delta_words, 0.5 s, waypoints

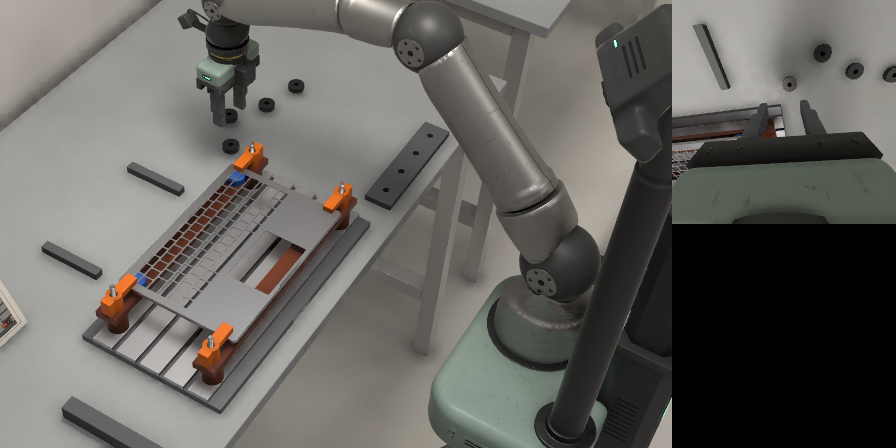R -116 1254 1436, 0 100 -1, 55 0 83, 46. Base. Camera 1349, 4 73 68, 100 -5 0

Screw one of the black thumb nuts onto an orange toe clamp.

R down 92 away 13 ccw 2 B500500500
